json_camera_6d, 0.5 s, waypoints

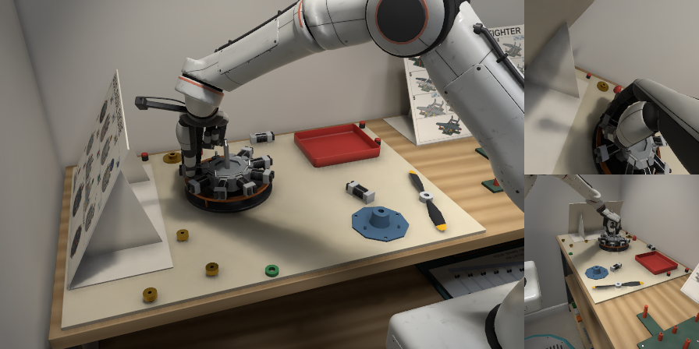R -166 -19 1103, -10 85 51, -8 -52 85, 18, tips 21 48 176, 33 87 178, 9 87 177, -15 61 80, -32 60 72. Base. Camera 628, -2 -86 -52
{"arm": {"position": [-0.166, -0.019, 1.103], "rotation": [-0.991, -0.048, -0.121, -0.078, -0.522, 0.850], "gripper": 0.018, "thumb": [0.021, 0.048, 0.176], "index": [0.033, 0.087, 0.178], "middle": [0.009, 0.087, 0.177], "ring": [-0.015, 0.061, 0.080], "little": [-0.032, 0.060, 0.072]}, "base": [0.000, 0.000, 0.000]}

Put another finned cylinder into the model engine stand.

{"arm": {"position": [-0.166, -0.014, 1.106], "rotation": [-0.991, -0.049, -0.121, -0.078, -0.521, 0.850], "gripper": 0.004, "thumb": [0.023, 0.060, 0.173], "index": [0.032, 0.080, 0.176], "middle": [0.009, 0.081, 0.175], "ring": [-0.015, 0.062, 0.079], "little": [-0.030, 0.060, 0.073]}, "base": [0.000, 0.000, 0.000]}
